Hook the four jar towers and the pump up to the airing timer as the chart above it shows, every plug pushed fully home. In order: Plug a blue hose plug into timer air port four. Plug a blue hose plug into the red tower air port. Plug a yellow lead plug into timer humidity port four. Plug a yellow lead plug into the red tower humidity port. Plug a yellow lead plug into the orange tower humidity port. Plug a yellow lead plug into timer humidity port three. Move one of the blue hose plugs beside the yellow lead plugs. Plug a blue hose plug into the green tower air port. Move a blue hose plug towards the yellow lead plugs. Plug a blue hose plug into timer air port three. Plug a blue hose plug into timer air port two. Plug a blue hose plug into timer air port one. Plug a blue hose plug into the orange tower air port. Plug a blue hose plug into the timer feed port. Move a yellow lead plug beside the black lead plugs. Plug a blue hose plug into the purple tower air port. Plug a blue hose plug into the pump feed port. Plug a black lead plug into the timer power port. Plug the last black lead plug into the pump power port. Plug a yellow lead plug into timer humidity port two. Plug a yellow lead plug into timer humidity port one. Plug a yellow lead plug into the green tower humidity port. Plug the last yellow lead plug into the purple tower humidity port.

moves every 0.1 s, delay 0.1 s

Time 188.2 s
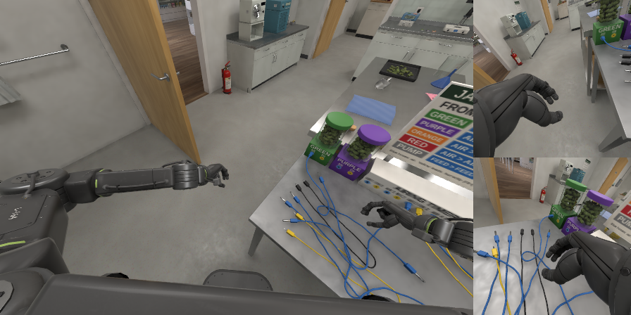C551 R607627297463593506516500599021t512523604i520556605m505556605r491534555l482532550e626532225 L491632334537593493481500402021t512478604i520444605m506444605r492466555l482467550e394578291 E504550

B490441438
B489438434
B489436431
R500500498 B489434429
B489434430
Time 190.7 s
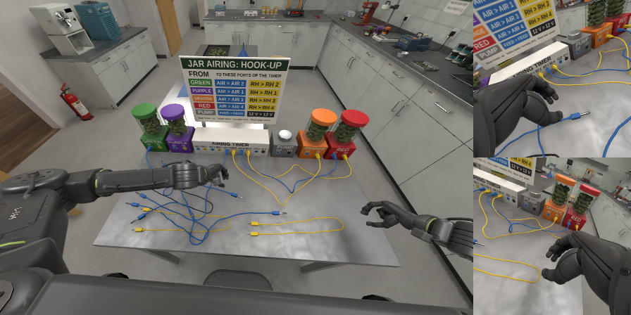C551 R607628297463593506516500599021t512523604i520556605m505556605r491534555l482532550e628532223 L490631334537593493481500402021t512478604i520444605m506444605r492466555l482467550e398578294 E504550

L505525505500510500500
L507535507500514500500
L508538508500515500500
L505528506501511499500
L502515503501507499500
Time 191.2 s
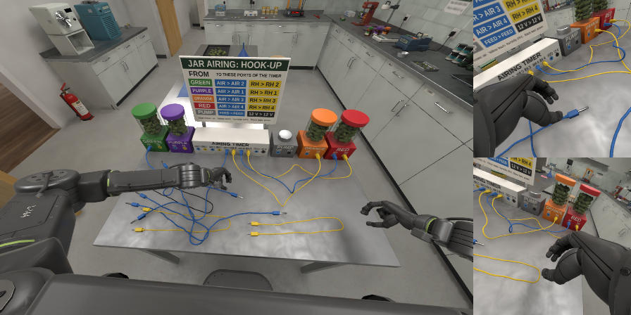C551 R607628297463593506516500599021t512523604i520556605m505556605r491534555l482532550e628532223 L493642337535593487467499406021t512478604i520444605m506444605r492466555l482467550e400580295 E504550

L500505500
hold
hold
hold
hold
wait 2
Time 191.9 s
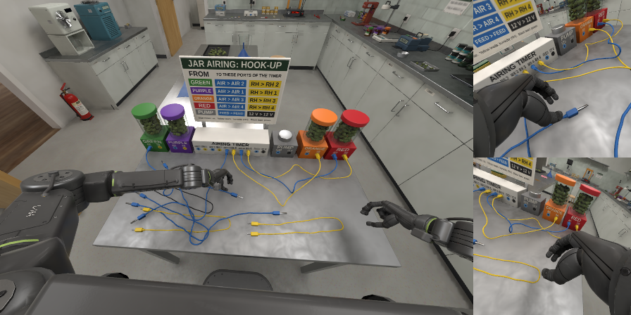C551 R607628297463593506516500599021t512523604i520556605m505556605r491534555l482532550e628532223 L493645337535593486463500407021t512478604i520444605m506444605r492466555l482467550e402582296 E504550

L503511497
L508522495
L511531494e515518502
L512533494e517520502
L511531494500500501500e516519501
L509526495t500498500i500503500m500503500
